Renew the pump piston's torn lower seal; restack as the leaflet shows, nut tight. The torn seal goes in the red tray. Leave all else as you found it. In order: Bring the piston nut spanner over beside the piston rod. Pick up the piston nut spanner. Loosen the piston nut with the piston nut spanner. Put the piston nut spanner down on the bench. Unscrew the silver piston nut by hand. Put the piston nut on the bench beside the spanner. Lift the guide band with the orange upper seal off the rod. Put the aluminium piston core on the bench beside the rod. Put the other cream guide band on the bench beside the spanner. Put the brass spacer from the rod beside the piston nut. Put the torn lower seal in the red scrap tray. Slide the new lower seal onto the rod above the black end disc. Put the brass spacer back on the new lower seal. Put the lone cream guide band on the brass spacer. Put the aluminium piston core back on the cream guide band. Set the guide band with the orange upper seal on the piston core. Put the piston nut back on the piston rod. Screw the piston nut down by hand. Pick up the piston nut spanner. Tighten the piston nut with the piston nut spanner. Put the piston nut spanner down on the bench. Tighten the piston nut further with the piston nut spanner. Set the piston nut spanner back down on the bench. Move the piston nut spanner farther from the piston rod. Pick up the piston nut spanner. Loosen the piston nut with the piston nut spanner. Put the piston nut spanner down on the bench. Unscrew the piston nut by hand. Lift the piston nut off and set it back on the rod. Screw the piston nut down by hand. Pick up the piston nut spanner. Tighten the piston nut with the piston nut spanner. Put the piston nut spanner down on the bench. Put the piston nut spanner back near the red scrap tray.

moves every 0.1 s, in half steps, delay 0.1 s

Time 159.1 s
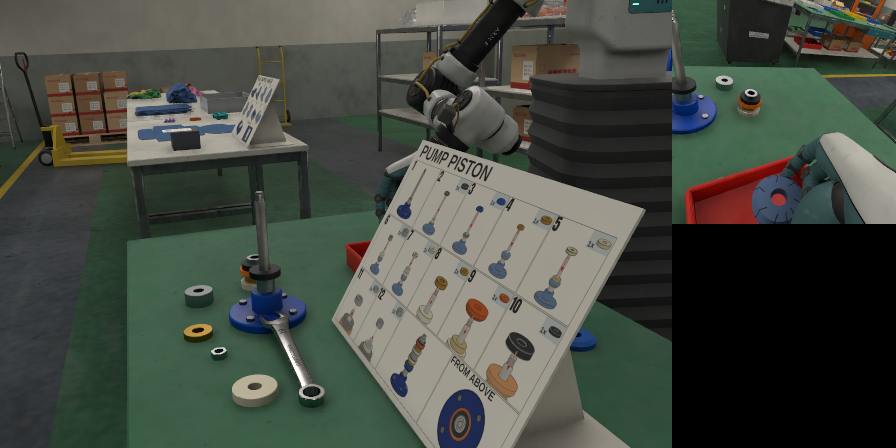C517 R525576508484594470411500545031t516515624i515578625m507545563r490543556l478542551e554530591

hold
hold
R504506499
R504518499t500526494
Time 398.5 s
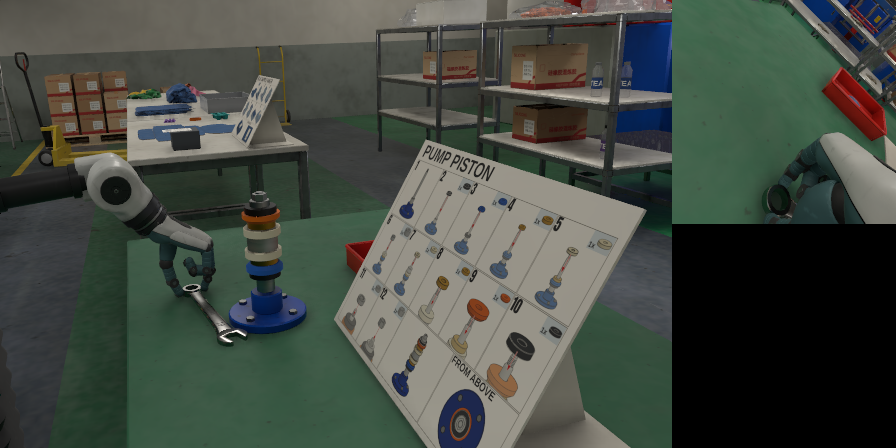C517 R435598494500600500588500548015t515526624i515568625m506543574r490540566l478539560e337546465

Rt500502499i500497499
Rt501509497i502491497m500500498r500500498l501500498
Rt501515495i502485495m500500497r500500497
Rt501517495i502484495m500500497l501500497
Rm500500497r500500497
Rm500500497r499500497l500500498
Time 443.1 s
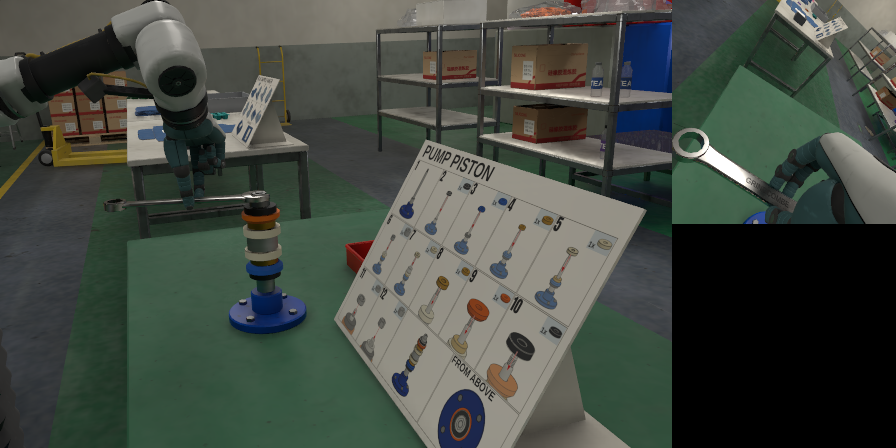C517 R446552464501600505485496599014t516532624i524560625m506561625r490543556l478542551e374512444

hold
hold
hold
R498494505499504498500
R498494507499508498500
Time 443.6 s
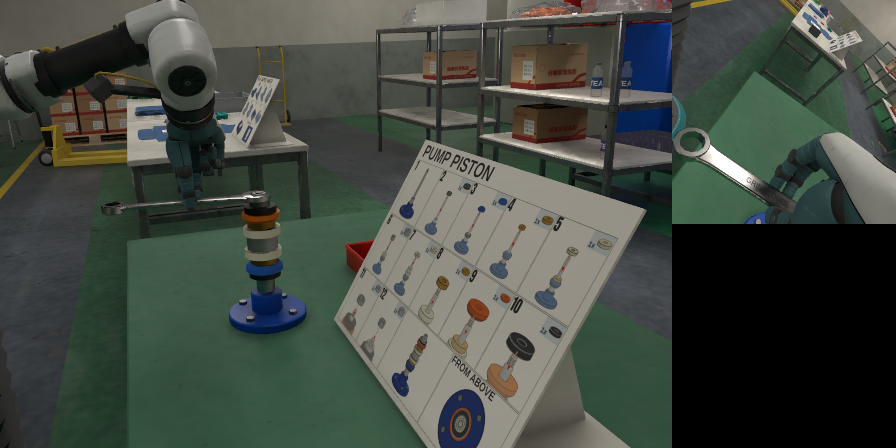C517 R446552463500600504481496598014t516532624i524560625m506561625r490543556l478542551e376511446

R497494508500510500500
R494494507500508500500
R491496504
R487496499
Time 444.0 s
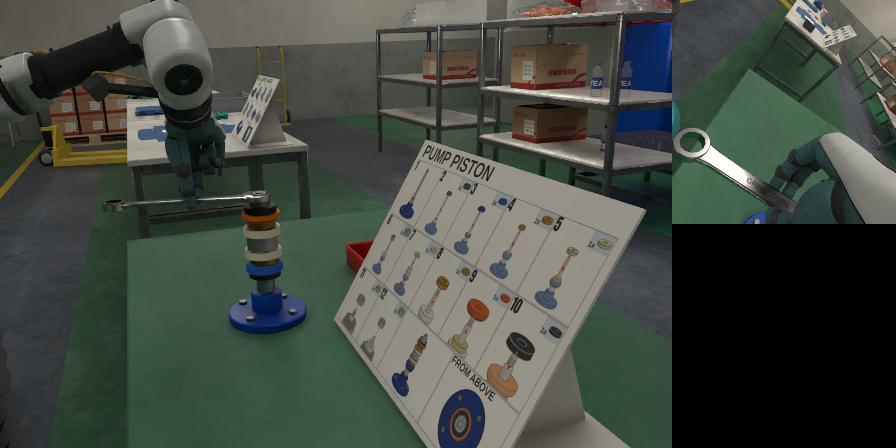C517 R446551464501600504485496599014t516531624i524560625m506561625r490543556l478542551e374512444

R486496497
R488494496
hold
R494496500
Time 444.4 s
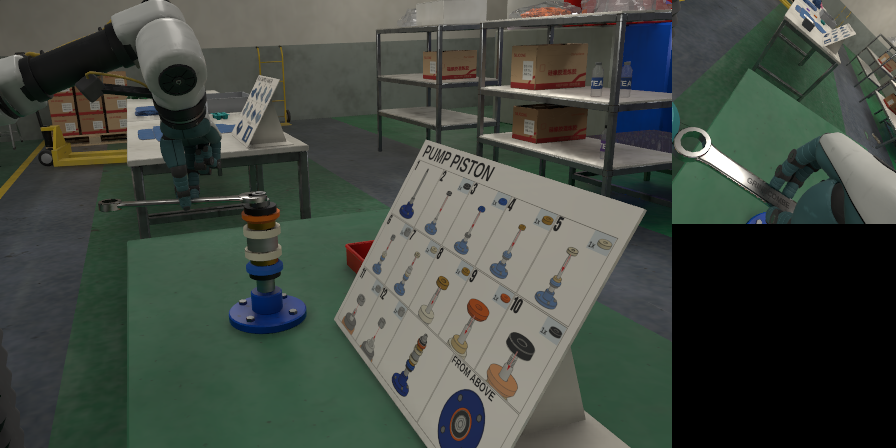C517 R445551464501600504486496599014t516531624i524560625m506561625r490543556l478542551e372513442

hold
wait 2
R493494498t502527489m500485492
R488494496
R477494490t502526490i497486494m500486493
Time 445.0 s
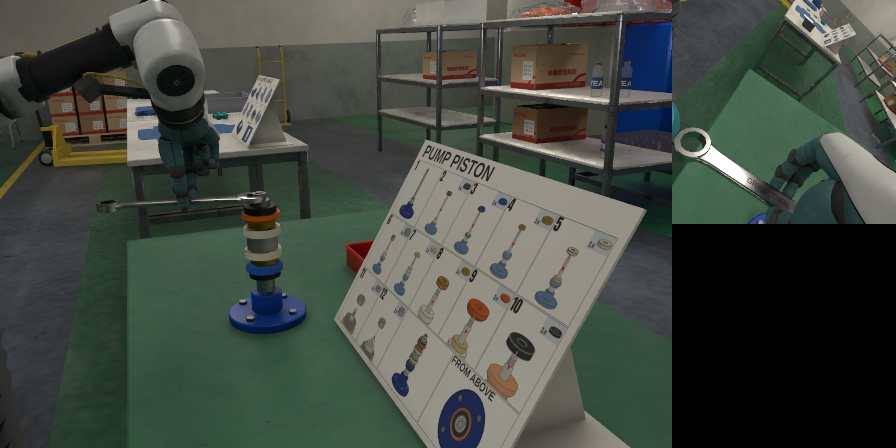C517 R444552464501600504486496599014t516531624i524560625m506561625r490543556l478542551e372513441

R464492486
R462486485t502525490i497487495m498488494
R469478493500504500500
R493468516500516500500
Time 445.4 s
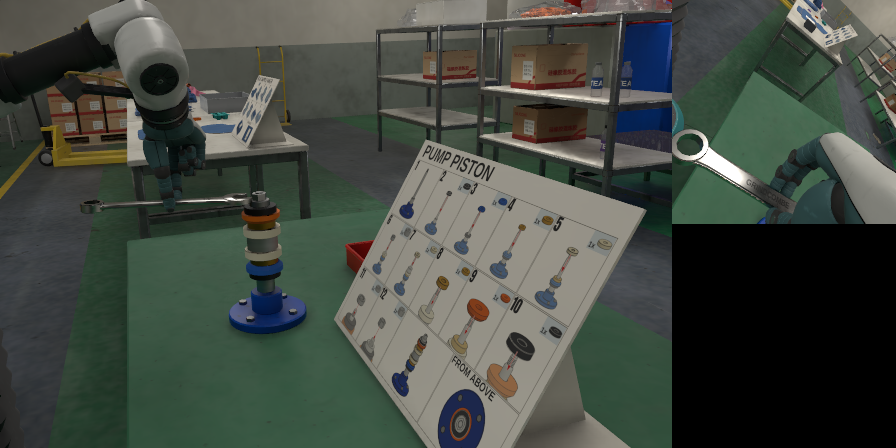C517 R439551461501600504486496599014t515531624i524559625m508560625r490543556l478542551e367513433

R518462540500532500500
R546458568501550497500
R564458587501564497500
R568464598500570496500
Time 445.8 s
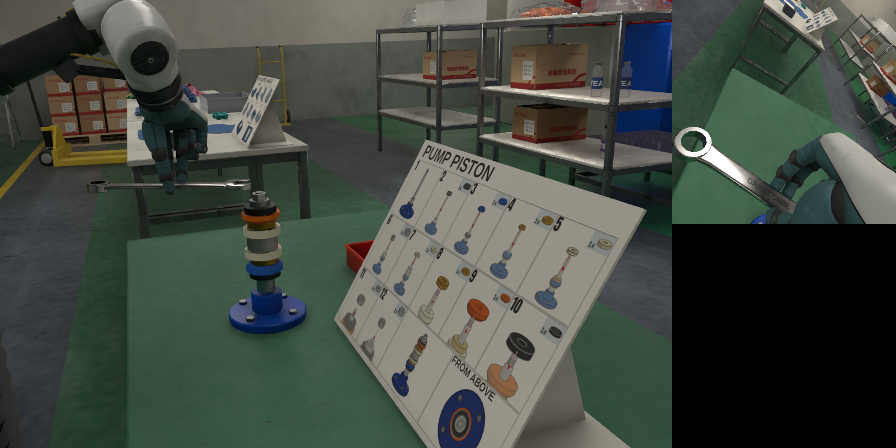C517 R442545467502600503505496600014t515531624i523560625m506560625r490543556l478542551e365513432

R565478599499568496500
R552510600499560496500
R539540599500552494500
R527566597498544494500
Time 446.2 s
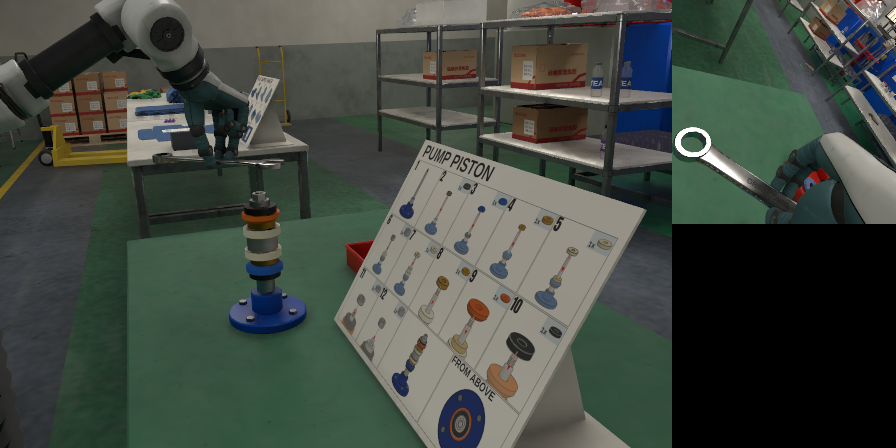C517 R455542485505600502547496588014t515531624i523560625m506560625r490543556l478542551e369521450

R519578592497542493500
R510592582496548495500
R501602564496556495500
R491614544497564497500
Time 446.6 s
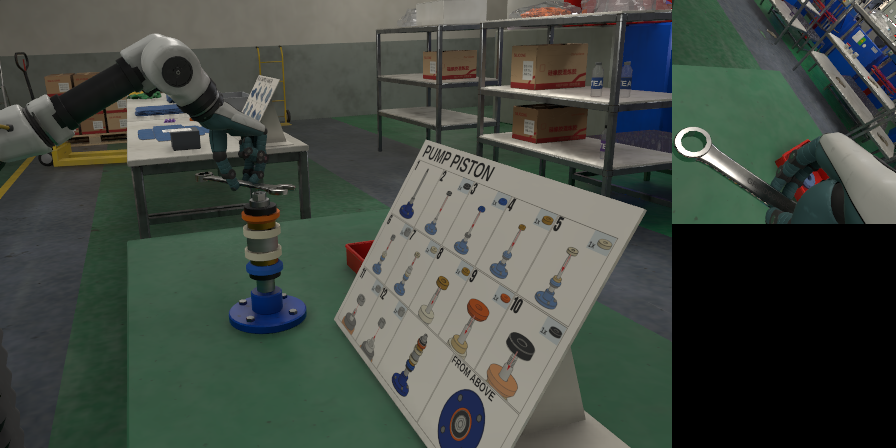C517 R460559504508600499575495566014t515531624i523560625m506560625r490543556l478542551e362534476

R485616527497566499500
R485608510497552499500
R489592500497534499500
R493566494497518499500
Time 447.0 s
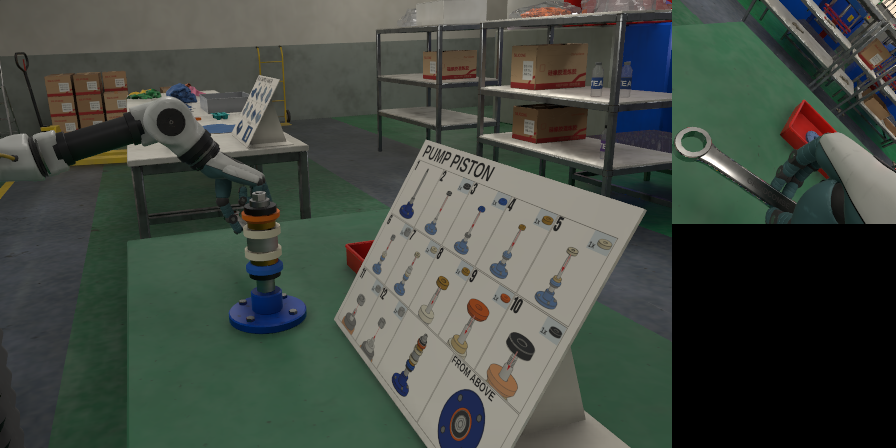C517 R458578509507600495593495536014t515531624i523560625m506560625r490543556l478542551e355538485

R497540493
R499516496
hold
hold
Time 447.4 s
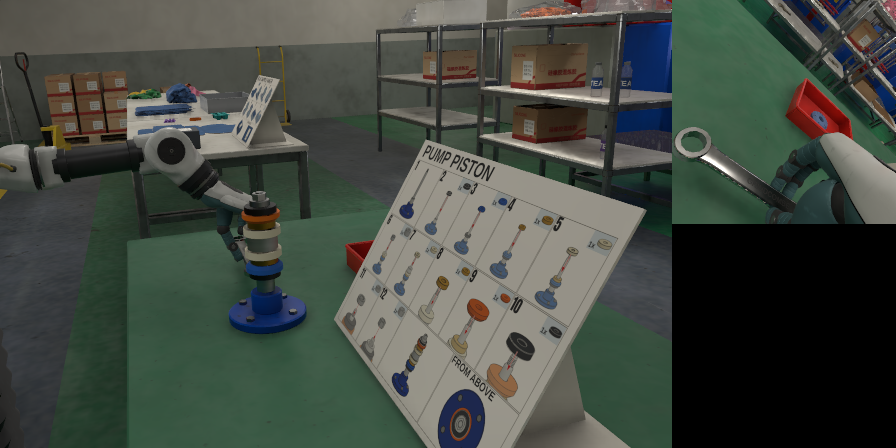C517 R458588508507600494596495528014t515531624i523560625m506560625r490543556l478542551e353539487

hold
R499506496
R502518489
R503530481498500501500
R505534481
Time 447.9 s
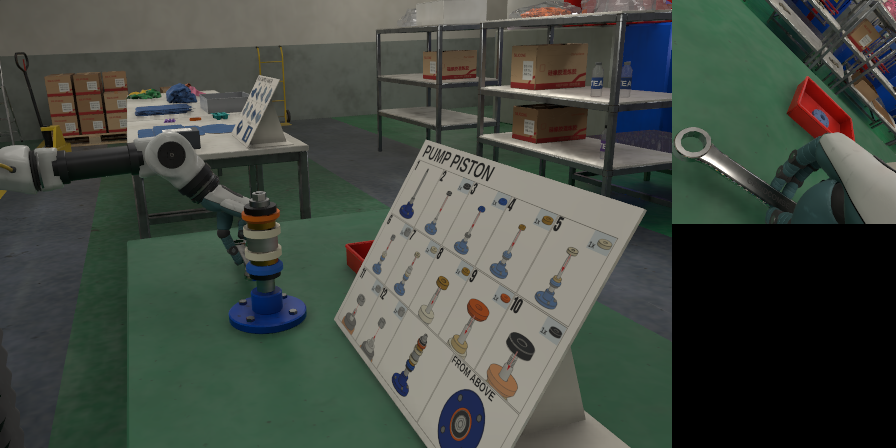C517 R458590507507600494596495528014t515531624i523560625m506560625r490543556l478542551e354539486

R502528489
R500516496499498498500t501519494i499491497m500491496
R498504501t500507498i500497499m500497499
Rt500499500i500501500m500501500
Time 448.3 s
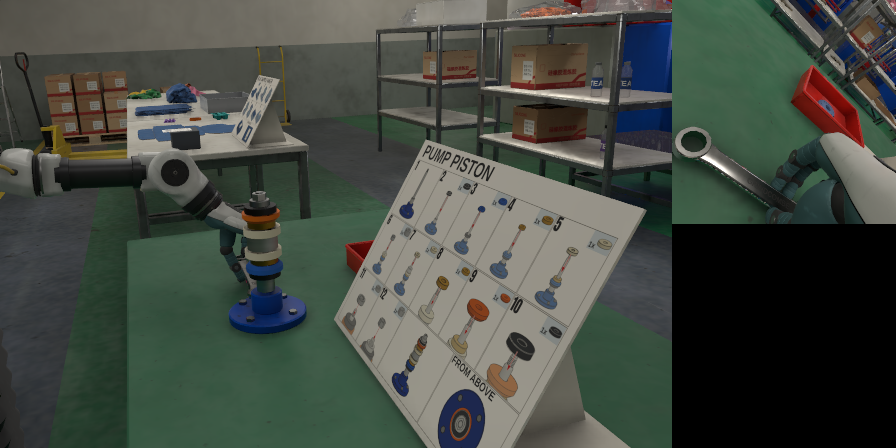C517 R459597504507600493596495529014t515531624i523560625m506560625r490543556l478542551e355538485

Rt500497500i500503500m499503500
Rt500496500i499505500m500505500
Rt500493500i500508500m500508500r500498504l500498504
Rt500496500m500506500r500499503l500499503
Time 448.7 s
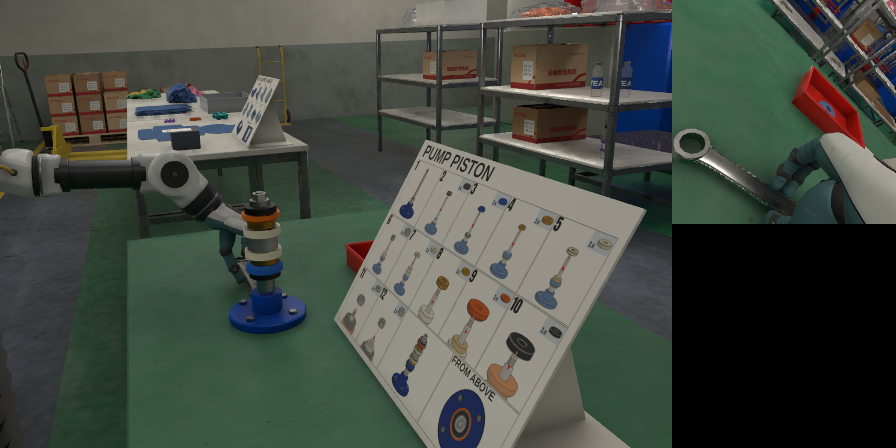C517 R459597504507599493596495529021t515527624i523563625m506564625r490543556l478542551e355538485

Rr500498506l501498505
Rr500499504l501500503
Rl500500503
Rr500500502l500500502
